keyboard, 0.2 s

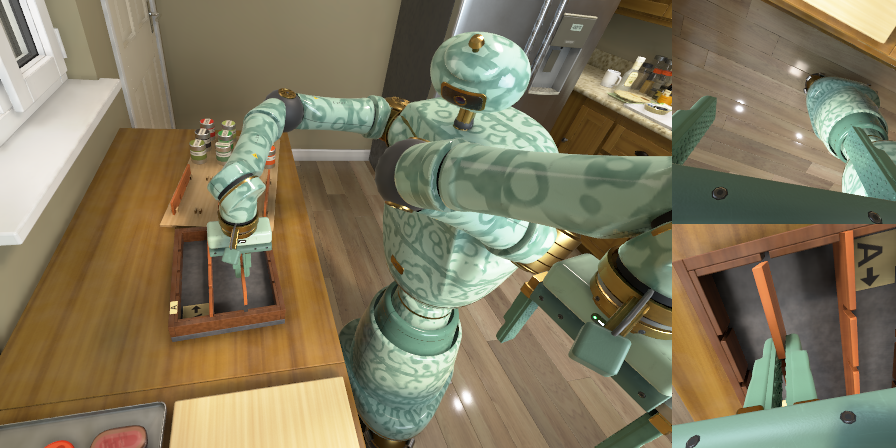R -122 555 506, -1 100 5, -96 1 -28, 5. L 254 312 174, 0 100 0, -40 0 91, 110. Base. Camera 649, 8 63 77, 99 -13 0

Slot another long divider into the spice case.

R> d1 f4 s2 x5
